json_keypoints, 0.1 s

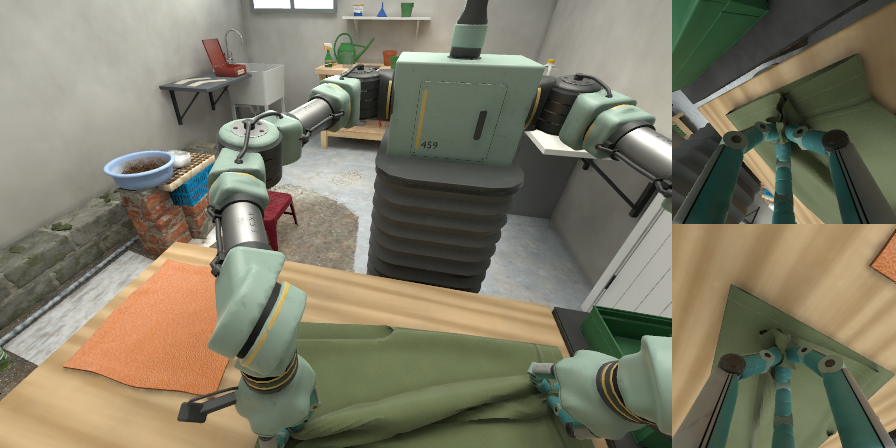R 634 -203 890, -4 0 -100, -100 -7 4, 5, tips 0 -10 145, 9 5 147, -9 4 146. L 496 176 885, -44 0 -90, 89 7 -44, 6, tips 0 10 145, 9 -6 145, -11 -7 145. Base. Camera 805 -93 1358, -80 -19 -57, -23 97 1
{"right": {"points": [638.7, -203.2, 1010.1, 646.6, -202.2, 889.7, 622.0, -203.9, 890.6], "thumb": [0.0, -10.3, 145.4], "index": [9.1, 5.3, 146.5], "middle": [-9.3, 4.0, 146.1]}, "left": {"points": [549.3, 176.4, 992.7, 507.8, 177.3, 879.4, 484.5, 175.6, 890.9], "thumb": [0.0, 9.7, 145.0], "index": [8.5, -6.2, 145.5], "middle": [-10.8, -6.9, 145.2]}, "base": [0.0, 0.0, 0.000]}

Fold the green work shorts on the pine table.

{"right": {"points": [637.9, -203.3, 1003.5, 654.8, -201.6, 882.5, 609.4, -204.7, 884.7], "thumb": [0.0, 8.7, 132.4], "index": [-17.9, -10.7, 123.5], "middle": [16.7, -10.0, 124.1]}, "left": {"points": [550.2, 175.4, 988.8, 512.3, 178.1, 873.1, 476.1, 175.5, 892.2], "thumb": [0.0, -8.3, 132.0], "index": [-15.5, 8.8, 124.5], "middle": [14.2, 8.1, 125.2]}}
